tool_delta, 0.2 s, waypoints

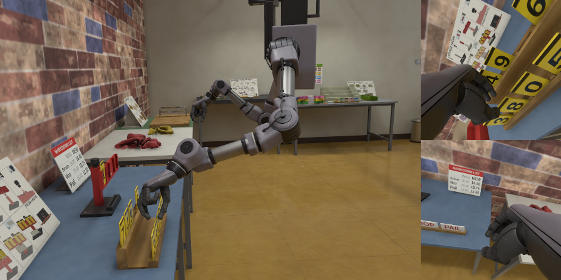R -74 287 1914, -8 93 -36, -97 1 23, 20, tips 15 29 125, 22 64 125, 5 64 125, -11 40 66, -27 38 59. L -184 436 997, -4 88 -47, 100 7 4, 20, tips 15 -29 125, 22 -65 125, 5 -64 125, -11 -40 66, -27 -37 59. Base. Camera 551, -1 21 98, 100 3 0

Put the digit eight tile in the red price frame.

R499500500t501500500i500500500m500500500r500499500l500500500 L512501519500500500492t500494500i500505500m500505500r500500500l500500500 B500500500
